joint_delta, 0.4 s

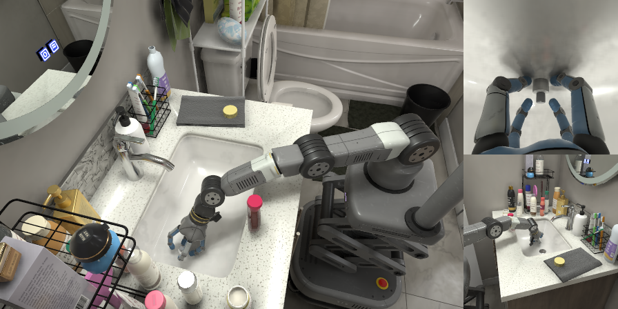R joints -27 81 31 25 38 -88, 579 352 23, 34 46 -82, -24 89 40, 44, tips 0 -28 123, 29 0 123, 0 29 123, -29 0 123. Torso joints 89. Camera 322 644 898, 19 -60 -78, -97 -26 -3

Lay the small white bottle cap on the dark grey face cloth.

R501503501503497497492t500504500i495500500m500495500r505500500
